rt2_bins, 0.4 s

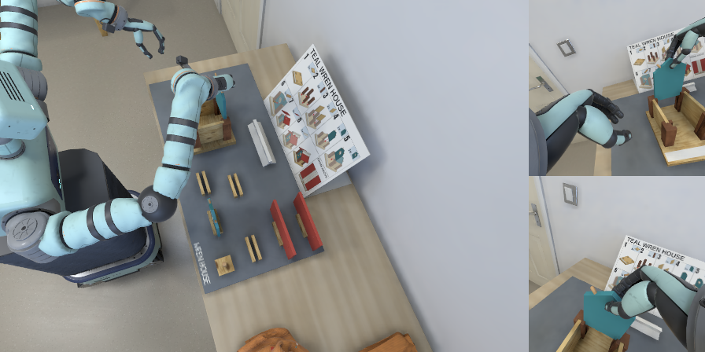R 653 66 257, 0 51 -86, 100 0 -1, 4, tips 12 30 104, 17 46 106, 3 47 105. L 498 230 263, 14 -44 -89, -95 -30 0, 23, tips 13 -21 104, 17 -57 106, 3 -57 105. Base. Camera 514 -531 1044, 20 33 -92, 94 -33 9

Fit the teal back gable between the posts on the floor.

0 128 128 89 128 128 128 255 128 128 128 128 128 128 128 128 128 128 128 128 128 128 128 184 128 128 128 128 128 128 128 128 128 128 128 128
